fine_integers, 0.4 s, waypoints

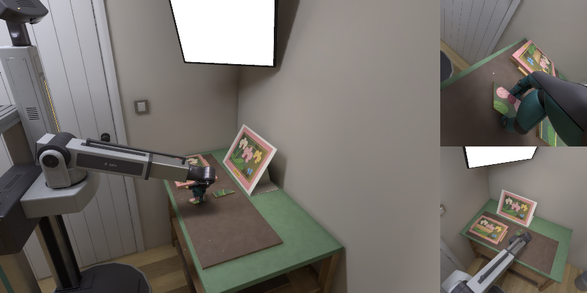R 605 88 27, 0 0 -100, -24 97 0, 46, tips 15 14 122, 24 75 123, 6 76 123, -8 31 77, -18 32 70. Base. Camera 491 -1055 868, 18 89 -42, 98 -20 0
60535,8776,2662,-3871,31170,-42,4616,1467,1436,12201,2370,7531,12304,618,7573,12277,-848,3132,7749,-1808,3191,6965,0,0,0

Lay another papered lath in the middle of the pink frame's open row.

60558,8798,3649,-3800,31214,41,2973,1567,3105,11904,2290,6636,12223,618,6887,12094,-836,2973,7083,-1596,3085,6270,-9,-3,0
